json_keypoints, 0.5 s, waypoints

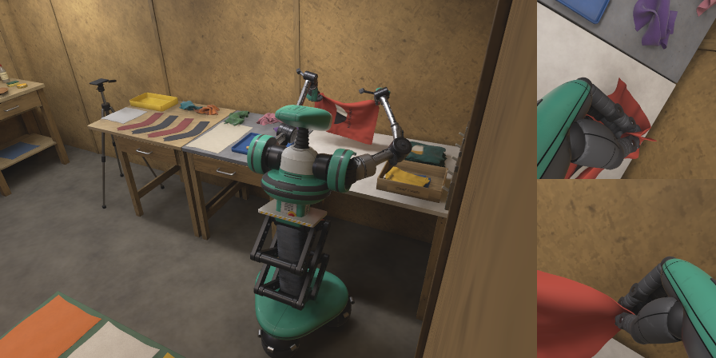R 730 -181 326, 45 18 -88, 88 8 47, 0, tips 14 44 124, 22 51 126, 3 47 125, -13 47 121, -27 49 109. L 728 172 335, 92 -19 -35, 25 -41 88, 0, tips 16 -41 124, 23 -52 126, 5 -49 126, -13 -47 121, -27 -49 109. Base. Camera -1386 -656 1164, 74 42 -53, 46 -88 -5
{"right": {"points": [676.7, -202.7, 430.9, 721.5, -181.7, 321.1, 739.2, -180.1, 330.4], "thumb": [14.4, 43.7, 123.9], "index": [21.9, 50.9, 125.9], "middle": [3.4, 47.2, 125.4], "ring": [-12.7, 47.2, 121.1], "little": [-27.3, 48.8, 109.0]}, "left": {"points": [617.6, 195.0, 376.8, 730.2, 167.8, 343.9, 725.3, 175.9, 326.3], "thumb": [15.8, -40.9, 123.7], "index": [22.5, -52.3, 126.3], "middle": [4.9, -49.5, 125.6], "ring": [-12.9, -47.2, 121.5], "little": [-27.2, -49.2, 109.2]}, "base": [0.0, 0.0, 0.000]}

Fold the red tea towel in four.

{"right": {"points": [676.7, -202.6, 431.0, 721.3, -181.7, 321.1, 739.3, -180.1, 330.6], "thumb": [18.7, 72.6, 108.8], "index": [19.2, 31.7, 117.1], "middle": [4.9, 38.2, 120.3], "little": [-27.2, 48.8, 109.0]}, "left": {"points": [617.6, 195.0, 376.9, 730.2, 167.8, 344.0, 725.2, 176.0, 326.3], "thumb": [19.6, -70.1, 109.0], "index": [18.6, -30.9, 116.5], "middle": [4.9, -41.2, 121.1], "little": [-27.1, -49.4, 109.1]}}
